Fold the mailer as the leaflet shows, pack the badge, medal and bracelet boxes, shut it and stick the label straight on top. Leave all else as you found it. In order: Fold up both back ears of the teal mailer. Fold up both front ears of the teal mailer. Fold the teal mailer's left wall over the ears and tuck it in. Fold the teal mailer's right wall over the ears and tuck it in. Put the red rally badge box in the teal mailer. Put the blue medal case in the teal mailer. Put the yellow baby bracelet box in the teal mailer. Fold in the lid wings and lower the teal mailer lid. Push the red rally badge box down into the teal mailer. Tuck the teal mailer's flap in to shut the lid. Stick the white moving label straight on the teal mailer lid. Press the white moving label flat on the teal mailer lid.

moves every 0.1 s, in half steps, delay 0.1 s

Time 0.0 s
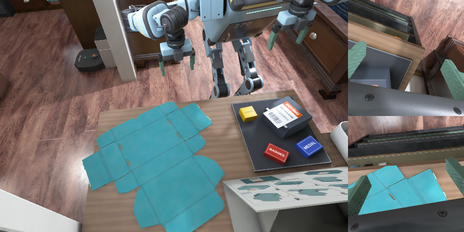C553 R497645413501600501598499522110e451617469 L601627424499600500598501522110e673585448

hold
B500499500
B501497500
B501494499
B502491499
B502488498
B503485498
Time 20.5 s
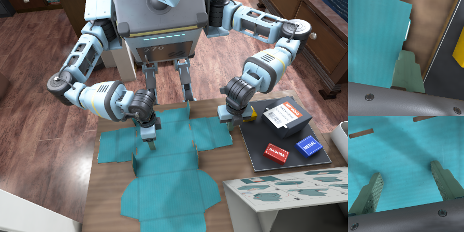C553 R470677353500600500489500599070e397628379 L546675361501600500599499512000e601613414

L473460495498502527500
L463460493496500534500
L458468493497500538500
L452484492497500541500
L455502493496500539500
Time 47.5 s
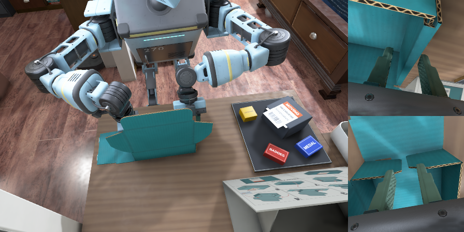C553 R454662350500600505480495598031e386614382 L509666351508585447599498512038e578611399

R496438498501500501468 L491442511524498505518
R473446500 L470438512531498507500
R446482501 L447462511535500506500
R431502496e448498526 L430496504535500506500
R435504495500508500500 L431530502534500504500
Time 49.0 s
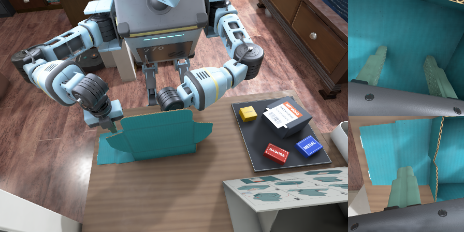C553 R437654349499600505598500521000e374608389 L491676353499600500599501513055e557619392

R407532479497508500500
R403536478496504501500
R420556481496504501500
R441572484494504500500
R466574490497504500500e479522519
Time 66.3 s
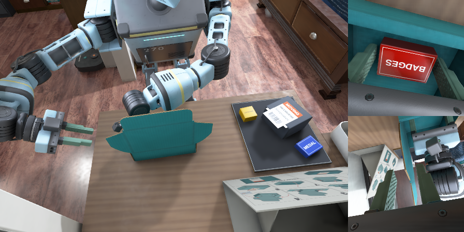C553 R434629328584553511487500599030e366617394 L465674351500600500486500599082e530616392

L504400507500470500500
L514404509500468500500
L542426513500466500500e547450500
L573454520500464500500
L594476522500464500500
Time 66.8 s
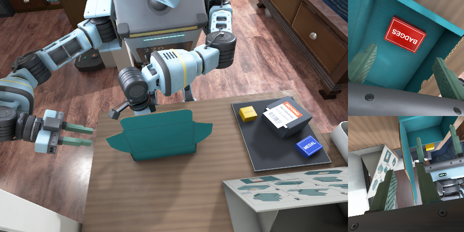C553 R434629328584553511487500599030e366617394 L469653353500600500461500592082e535604392

L602488522501466501500
L607492524503468500500
L607494524501468499500
L607494524501468499500
L607494524501468499500
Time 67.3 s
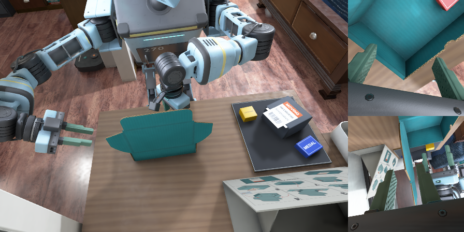C553 R434629328584553511487500599030e366617394 L496648359500600499434500575082e564601395

L607492524500468500500
L605492522500468500506
L607494510501466499500e579498547
L606496494501466499500e566496545
L604498480501468499500
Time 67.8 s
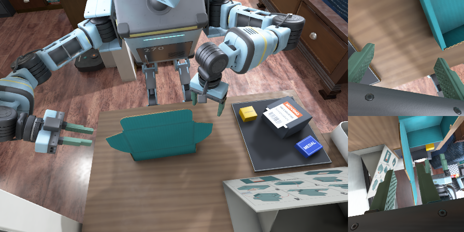C553 R434629328584553511487500599030e366617394 L528646364500600500413500549088e593601409

L602500469500468500500
L602502466500468500500
L603502464501468499500
L603500464501468499500
L600500464499466499500
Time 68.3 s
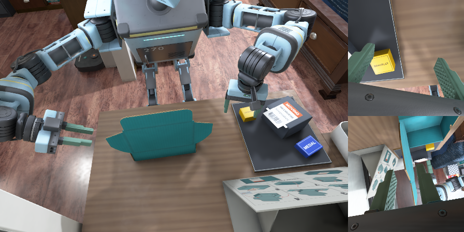C553 R434629328584553511487500599030e366617394 L556646356500600500402500521088e602604417

L600500464499466499500
L602500463499468499500e508496512
L603500464500468500500
L602498466500468500500
L600500464499468499500
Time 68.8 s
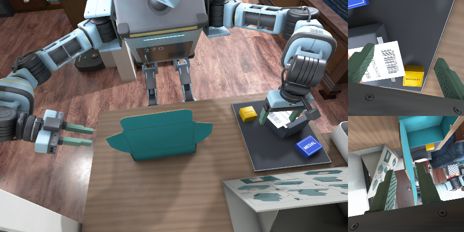C553 R434629328584553511487500599030e366617394 L581646347499600500400499493088e605604419

L600502464499468499500
L596506466500468497500
L588514468500468497500
L559530478499472499500
L529546490499476499500
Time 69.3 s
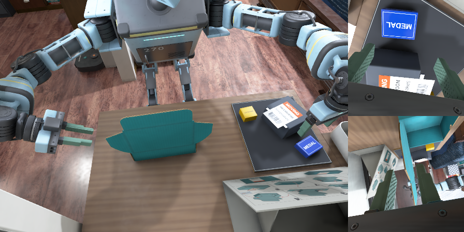C553 R434629328584553511487500599030e366617394 L607647338500600500407500463088e599605414

L509536495499486499500
hold
L499502499
hold
L500502500
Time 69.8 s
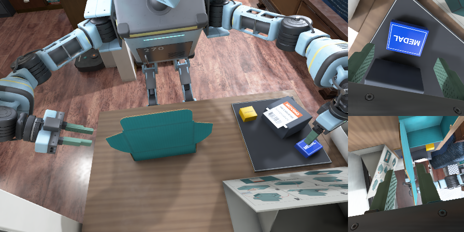C553 R434629328584553511487500599030e366617394 L611654337500600500412500453088e599608413

L500524497
L500550497
L500566497500502500500
L500566497
L499556499
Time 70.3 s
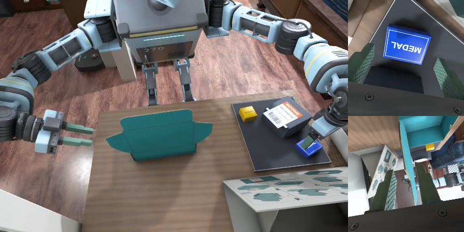C553 R434629328584553511487500599030e366617394 L611665336500600500412500453088e599614412

L500542500
L500524500
hold
hold
L500498500500500500494
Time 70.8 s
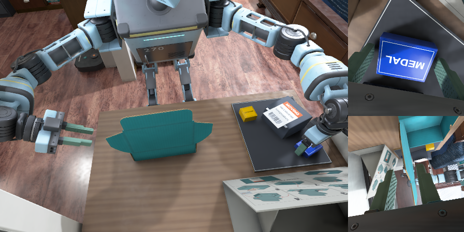C553 R434629328584553511487500599030e366617394 L611673336500600500412500453088e599617412

L500500500
L500500500500500500494
hold
L500500500500500500494
hold
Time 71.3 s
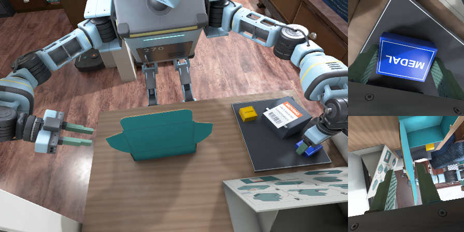C553 R434629328584553511487500599030e366617394 L611673336500600500412500453071e599617413

L500500500500500500494
hold
L500500500500500500494
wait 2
L500466500500512500500
L500430500500524500500
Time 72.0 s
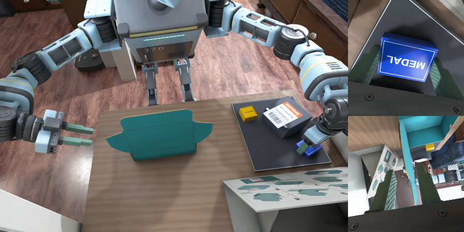C553 R434629328584553511487500599030e366617394 L611672336500600500411500454070e599616413

L499404499500530500500
L496400501501534501500
L477414508501538501500
L455436517500538500500
Re500500500 L430466527500536500500e527478529
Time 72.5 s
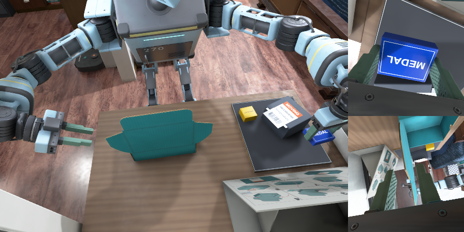C553 R434629328584553511487500599030e366617394 L607649337500600500401500484070e600605414

L409486535501536501500
L401498537501536501500
L398500537501536501500
L398502537501536501500
L397500538501536501500
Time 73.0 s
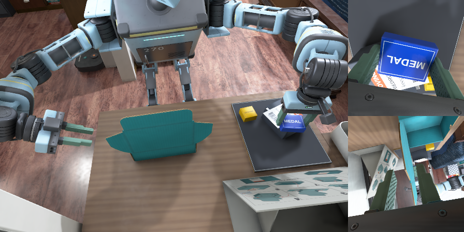C553 R434629328584553511487500599030e366617394 L583646346500600500402500518070e605604419

L397500538501536501500
L398500537501536501500
L397500536501536501500e482494484
L398500537501536501500e478486482
L398498537500536500500e475488479
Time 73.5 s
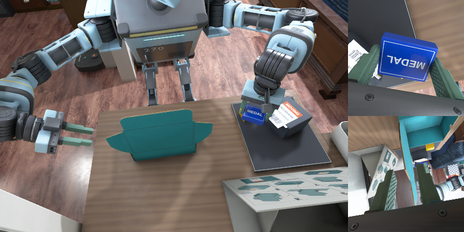C553 R434629328584553511487500599030e366617394 L558646355500600500412500547070e603604417

L400500536500536500500
L397498533501538501500
L397502527501538501500
L396504509500536503500
L397506489500536500500
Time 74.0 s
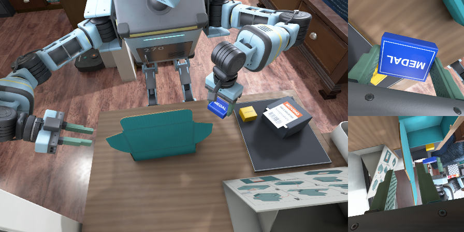C553 R434629328584553511487500599030e366617394 L528646365500600500436500577070e589602406

L398508478500536500500e415498453
L396508473499536501500e408498457
L396508473499536501500e405502462
L396510473500536500500e404504469
L399514473500536500500e400508475
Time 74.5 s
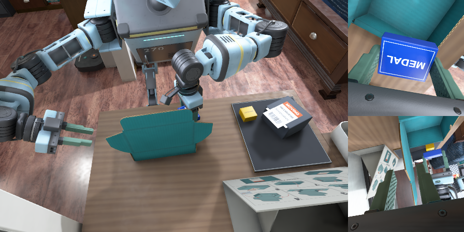C553 R434629328584553511487500599030e366617394 L500648359500600500465500594070e564602395

L408520474499534501500e406510481
L431546479499526501500
L457576486500514500500
L479590489
L492588494
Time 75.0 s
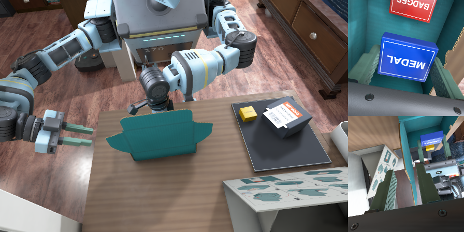C553 R434629328584553511487500599030e366617394 L481658353500600501487499599070e548607392

L494568497499500501500
L493546498499500501513
L494524500
hold
hold
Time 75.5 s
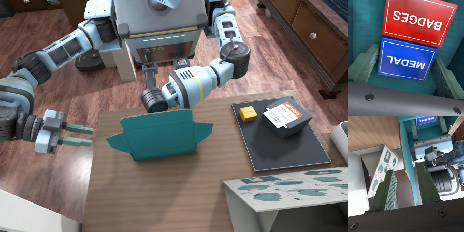C553 R434629328584553511487500599030e366617394 L479675352500600500487500599083e546616391

hold
hold
L500464500
L500426503
L503404506500498500500
L510406510
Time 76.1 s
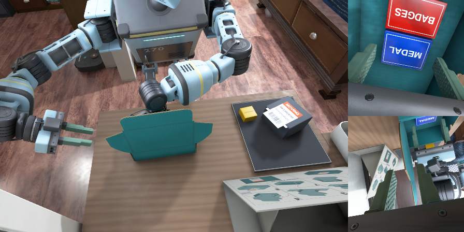C553 R434629328584553511487500599030e366617394 L479662353500600500487500599083e546609391

L538424514500496500500
L570448520
L593470523
L598484526501498499500
L600490525
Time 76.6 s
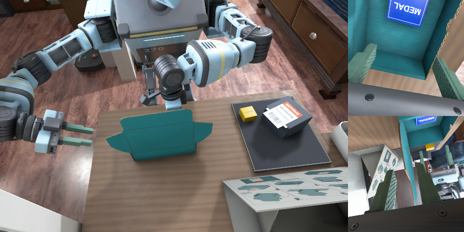C553 R434629328584553511487500599030e366617394 L495649358500600499485501599083e560603394

L600490525503498500500e595494535
L600492525501498501500
L600492525500498500484
L600494525501496499500
L600494525
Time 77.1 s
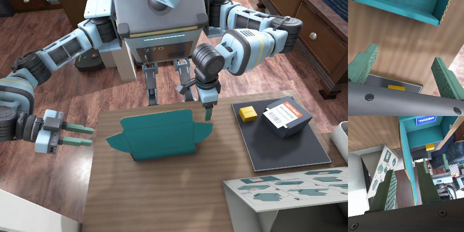C553 R434629328584553511487500599030e366617394 L525646365500600500482500598067e589603406

L601498524
L602500522500498500500e571502559
L601500521
L600500522501498499500
L597508522501498499500
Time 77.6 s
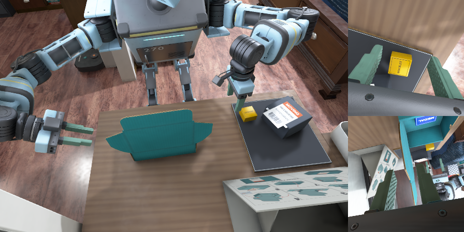C553 R434629328584553511487500599030e366617394 L552646372500600500481500598067e608605423

L588516519
L558534512500498500500
L527544505
L507532502
hold
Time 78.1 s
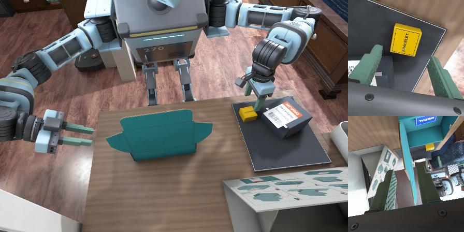C553 R434629328584553511487500599030e366617394 L565654375500600500479500598067e615610432

hold
L500500500
L500506500
L499528499
L499552499
L501564499e504516504
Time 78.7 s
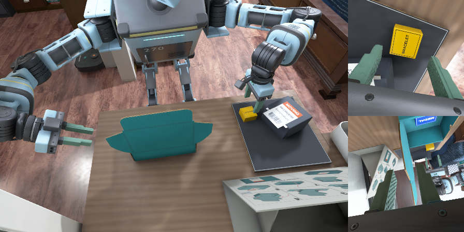C553 R434629328584553511487500599030e366617394 L565658375500600500479500598067e616613432

L501566499
L500554500
L499542501
L500522500
hold
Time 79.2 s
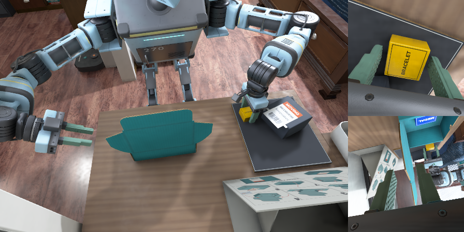C553 R434629328584553511487500599030e366617394 L565672374500600500479500598067e616617433

hold
L500500500500500500494
hold
hold
L500500500500500500494
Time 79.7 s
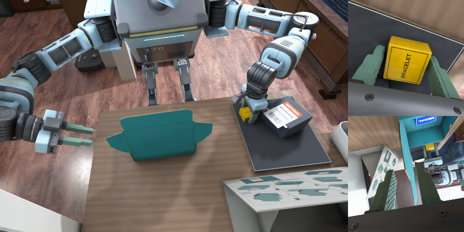C553 R434629328584553511487500599030e366617394 L565673374500600500479500598061e616617433

hold
L500500500500500500494
hold
L500500500500500500494
hold
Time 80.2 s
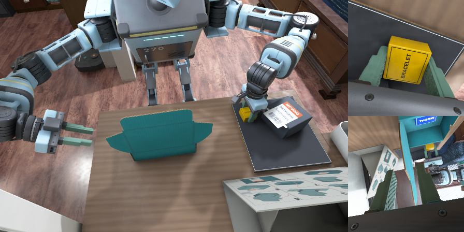C553 R434629328584553511487500599030e366617394 L565673374500600500479500598050e616617433

L500500500500500500494
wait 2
L500464500
L500428500
L499404499500502500500
L493400498
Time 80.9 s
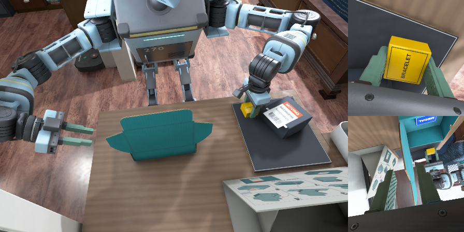C553 R434629328584553511487500599030e366617394 L565663374500600500479500598050e616614433

L465414492500504500500e477460469
L434438485e462462450
L410468480501504499500e453472437
L398488478
L392500477500502500500
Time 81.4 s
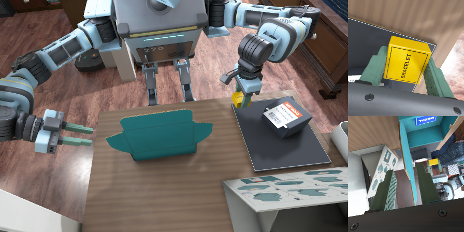C553 R434629328584553511487500599030e366617394 L547646370500600500483500599050e605605419

L392500477499502501500
L395504475499502501500
L395506472500502500500e420490443
L395510469500504500500e413490447
R504500499 L395512466
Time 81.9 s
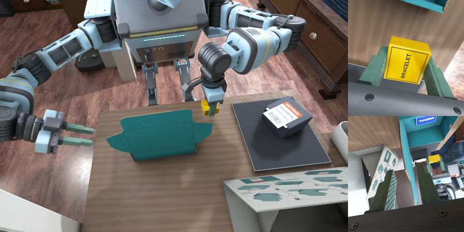C553 R434629328584553511487500599030e366617394 L521647364500600501485499599050e588603406

R528506501 L398516466499502501500
R554512505 L402524468499502501500
R572518507 L423548473
R580520507501500499500e520506484 L448576480499502501500
R580522507 L475592488
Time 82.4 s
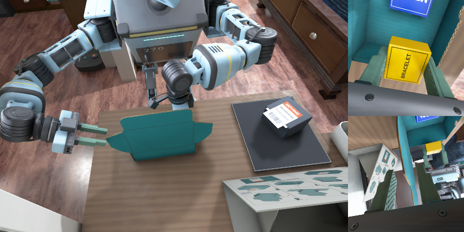C553 R448633329584553511487499599030e369619392 L496658356500600500487500599050e562608394

R575520510 L490592493
R562516508 L494574497
R546512506 L493550498
R525506504500500500500 L493524498
L497508500
